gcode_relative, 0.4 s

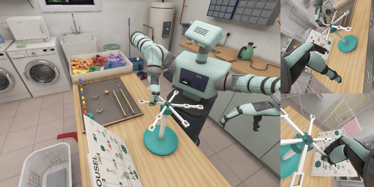R 566 -7 272, 11 -3 -99, 76 64 6, 3, tips 12 30 104, 17 45 105, 3 46 105. L 503 295 308, 1 1 -100, -47 88 0, 81, tips 13 10 103, 18 -89 104, 3 -90 105. Base. Camera 935 231 647, -61 -51 -60, -66 75 2

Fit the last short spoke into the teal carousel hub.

T1 G91 G1 X-0.1 Y-1.6 Z-8.8 A1.1 B0.8 C0.1 S0.0
T2 G91 G1 X-0.3 Y-0.3 Z0.2
